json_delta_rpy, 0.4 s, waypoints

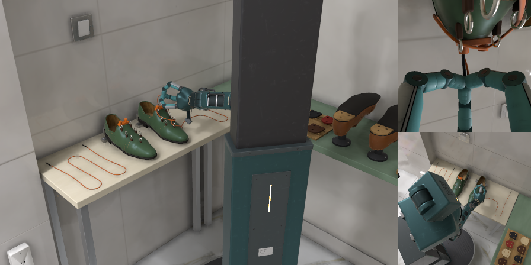R 466 250 149, 65 75 -7, -61 57 55, 0, tips 0 -6 138, 7 4 138, -7 4 137. Base. Camera -1230 386 934, 86 -14 -49, -17 -99 -1

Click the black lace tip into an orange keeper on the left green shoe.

{"arm": {"position": {"x": 3.5, "y": 3.9, "z": -2.4}, "rotation": {"roll": -0.1, "pitch": 0.1, "yaw": 0.0}, "thumb": {"thumb_x": 0.0, "thumb_y": 6.5, "thumb_z": -5.0}, "index": {"index_x": -7.5, "index_y": -4.5, "index_z": -6.0}, "middle": {"middle_x": 6.5, "middle_y": -3.5, "middle_z": -5.0}}}
